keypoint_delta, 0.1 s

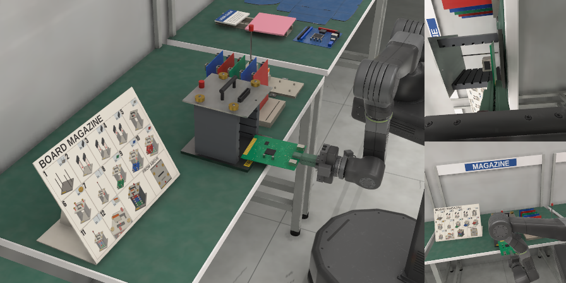R 259 1080 1536, -93 0 38, 0 100 0, 1. Base. Camera 1906, 0 55 83, 100 0 0

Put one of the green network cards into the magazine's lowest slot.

R496500507500504499500495499 B500500500
